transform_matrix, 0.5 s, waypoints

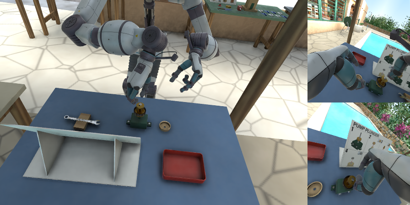R 723 162 179, 0 0 -100, 94 -35 1, 10, tips 24 37 133, 26 80 135, 8 55 93. L 588 313 204, 54 -54 -64, -71 -70 -1, 36, tips 21 -19 153, 21 -97 154, 8 -54 93. Camera 1274 306 716, -71 -10 -69, -23 97 10
right matrix: 0.349 0.937 0.005 0.723 0.937 -0.349 -0.003 0.162 -0.001 0.005 -1.000 0.179; gripper: 0.010; thumb: 0.024 0.037 0.133; index: 0.026 0.080 0.135; middle: 0.008 0.055 0.093
left matrix: 0.446 -0.711 0.543 0.588 -0.462 -0.703 -0.541 0.313 0.766 -0.009 -0.642 0.204; gripper: 0.036; thumb: 0.021 -0.019 0.153; index: 0.021 -0.097 0.154; middle: 0.008 -0.054 0.093

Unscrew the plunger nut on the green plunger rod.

right matrix: 0.341 0.940 -0.003 0.712 0.940 -0.341 -0.008 0.168 -0.009 0.000 -1.000 0.133; index: 0.026 0.080 0.136
left matrix: 0.446 -0.711 0.543 0.588 -0.462 -0.703 -0.541 0.313 0.767 -0.009 -0.642 0.204; thumb: 0.022 -0.019 0.153
